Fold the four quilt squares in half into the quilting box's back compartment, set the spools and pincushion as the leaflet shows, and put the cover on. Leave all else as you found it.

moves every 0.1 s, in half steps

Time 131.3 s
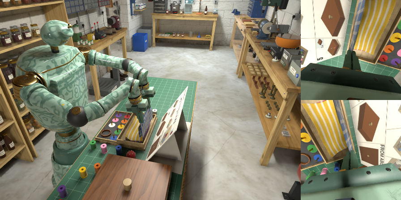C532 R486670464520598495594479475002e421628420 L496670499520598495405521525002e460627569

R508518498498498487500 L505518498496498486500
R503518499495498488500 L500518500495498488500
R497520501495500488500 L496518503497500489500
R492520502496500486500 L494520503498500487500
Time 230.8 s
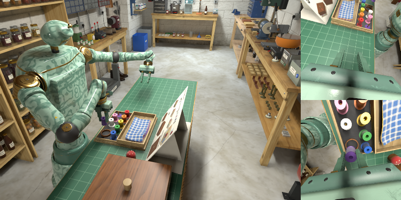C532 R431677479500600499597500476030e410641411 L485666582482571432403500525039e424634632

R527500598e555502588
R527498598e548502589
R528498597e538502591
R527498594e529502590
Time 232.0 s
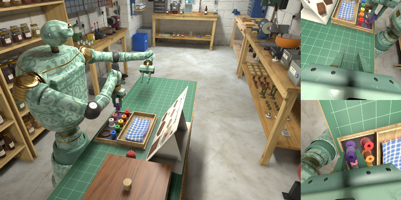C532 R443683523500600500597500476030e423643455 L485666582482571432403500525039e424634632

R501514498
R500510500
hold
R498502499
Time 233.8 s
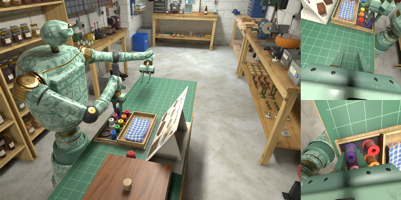C532 R442692523500600500597500476030e420650455 L485666582482571432403500525039e424634632

R500512500
R498508499
R498506499
hold
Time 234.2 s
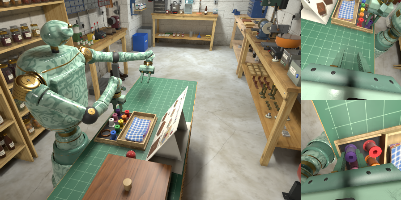C532 R442694523500600500597500476030e419651455 L485666582482571432403500525039e424634632

R500502500
hold
hold
R500498500500500500509
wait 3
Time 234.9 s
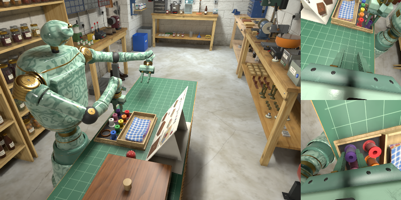C532 R442694523500600500597500476030e419651456 L485666582482571432403500525039e424634632

hold
hold
hold
hold
R497482501e504494502
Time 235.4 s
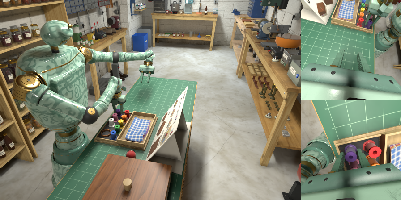C532 R442694523500600500597500476039e419651456 L485666582482571432403500525039e424634632

R498464499e512480499
R501448494e520466493
R504444484e523458483
R510452460e518464462
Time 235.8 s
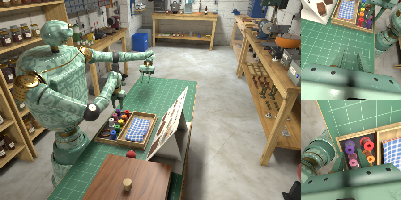C532 R443683521500600500597500476039e422645454 L485666582482571432403500525039e424634632

R519464435e510476444
R524480422e499490434
R524492422e491498436
R522500421e486502438
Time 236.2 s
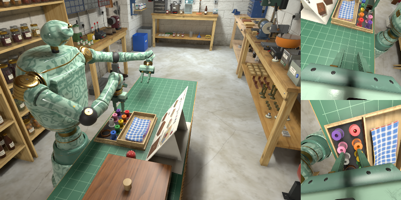C532 R448680505500600500597500476039e422642441 L485666582482571432403500525039e424634632

R523500419e483504439
R525500416e482504440
R527500412e478504443
R527498412e477504445
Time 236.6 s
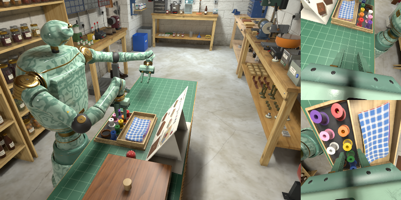C532 R454680487500600500597500476039e419643429 L485666582482571432403500525039e424634632

R525498411500502500527e476502448
R525500411e475502453
R528500410498500499500e475502457
R528500410e475504462
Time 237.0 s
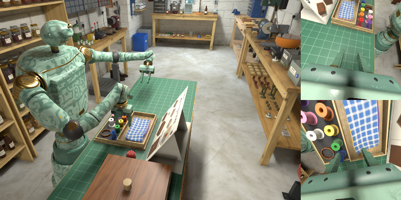C532 R460680469500600500597500475066e413644418 L485666582482571432403500525039e424634632

R527498412e478502465
R527498412e478500470
R526500414e480500473
R525500416e483502477
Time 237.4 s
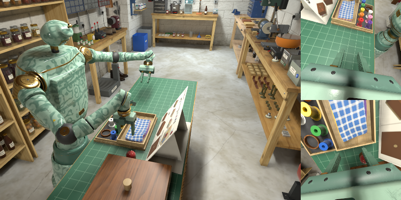C532 R465680451500600500597500475066e409644412 L485666582482571432403500525039e424634632

R524500417e486502484
R523500419e489500487
R523502424e491502491
R518518437
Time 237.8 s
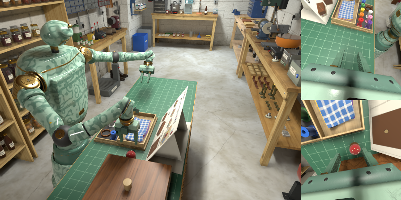C532 R471681434500600500597500475066e406645409 L485666582482571432403500525039e424634632

R515532456
R508538477
R502532492
R497518501
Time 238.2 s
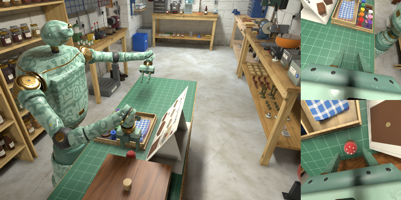C532 R472688430500600500597500475066e405649410 L485666582482571432403500525039e424634632

R499506502
hold
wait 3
R497506501
R497516501
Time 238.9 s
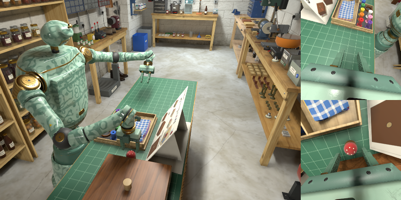C532 R472689430500600500597500475066e404649410 L485666582482571432403500525039e424634632

R497524501
R500530500
R500532500
R500530500
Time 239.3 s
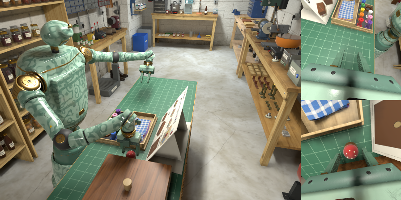C532 R472695430500600500597500475066e403652412 L485666582482571432403500525039e424634632

R498524499
R498520499
R500512500
R500508500
